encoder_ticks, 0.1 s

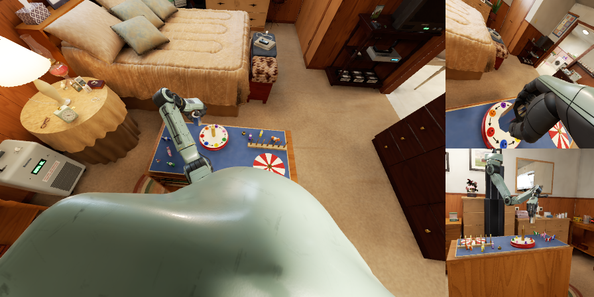R joints -50 31 85 -41 -105 66, 559 378 1022, 5 -3 -100, 85 -52 6, 42, tips 19 25 148, 31 87 150, 8 86 150, -13 52 67. Torso joints 732. Base. Head 21 62. Camera 69 24 1696, 45 17 -88, 37 -93 0
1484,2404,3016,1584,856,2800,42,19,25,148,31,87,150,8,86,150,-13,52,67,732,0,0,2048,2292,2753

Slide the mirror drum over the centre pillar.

1532,2394,3067,1584,845,2748,27,20,37,146,30,81,149,8,80,148,-13,52,68,732,0,0,2048,2291,2753
